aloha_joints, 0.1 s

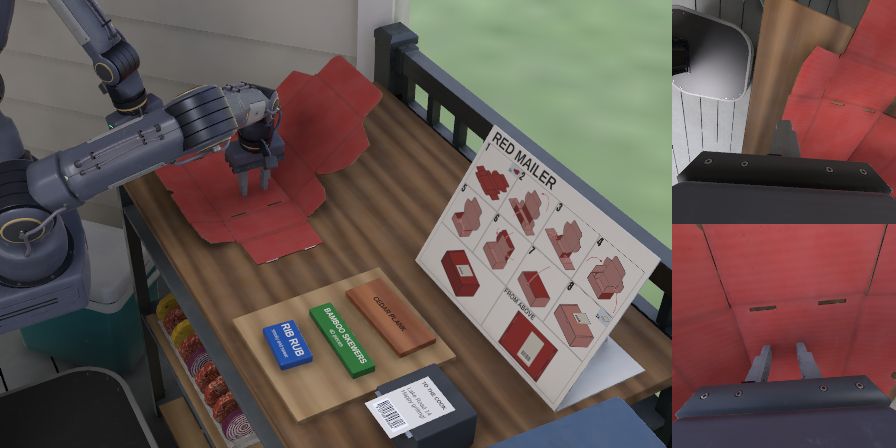R joints 10 61 36 83 -52 57 -45, 536 -57 876, 0 17 -98, -100 0 0, 36. L joints -28 30 -3 127 -39 26 -21, 364 71 927, 17 -8 -98, 97 19 15, 0. Torso joints 548. Base. Camera -72 -1542 2043, 37 69 -62, 88 -47 1
[-0.480, 0.526, -0.061, 2.209, -0.680, 0.453, -0.367, 0.00, 0.183, 1.071, 0.633, 1.448, -0.909, 0.991, -0.779, 0.32, 0.548, 0.000, 0.000, 0.000]

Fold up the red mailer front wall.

[-0.702, 0.628, -0.190, 2.266, -0.870, 0.340, -0.185, 0.00, 0.185, 1.101, 0.615, 1.440, -0.922, 0.968, -0.780, 0.33, 0.547, 0.000, 0.000, 0.000]
